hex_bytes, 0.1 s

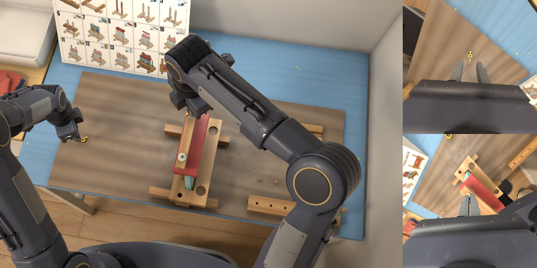R -31 853 379, 0 100 -1, 59 0 -81, 3. L -376 1076 409, 0 100 0, -35 0 94, 30. Base. Camera 1166, -1 94 35, 100 1 0

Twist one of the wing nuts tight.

8008008007F6801A7DFEB800800800800800800B90800800800
